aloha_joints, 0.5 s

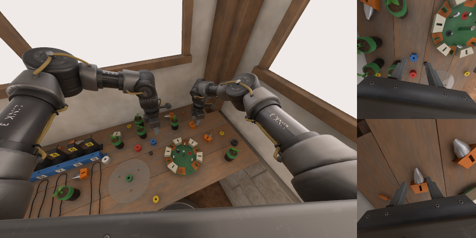R joints 86 1 -130 47 -55 23 -140, 646 -150 880, 0 0 -100, -97 -25 0, 50. L joints 98 12 -113 95 -67 6 96, 518 102 985, -1 -1 -100, -97 -22 1, 50. Torso joints 834. Base. Head -3 50. Camera 128 -2 1525, 64 -3 -77, -5 -100 0
[1.702, 0.206, -1.980, 1.657, -1.175, 0.102, 1.671, 0.45, 1.494, 0.019, -2.272, 0.821, -0.967, 0.394, -2.440, 0.45, 0.834, 0.000, 0.000, 0.000, -0.047, 0.874]

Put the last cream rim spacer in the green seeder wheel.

[1.734, 0.501, -2.061, 1.638, -1.151, 0.122, 1.281, 0.45, 1.494, 0.019, -2.273, 0.819, -0.966, 0.395, -2.441, 0.45, 0.834, 0.000, 0.000, -0.001, -0.046, 0.873]
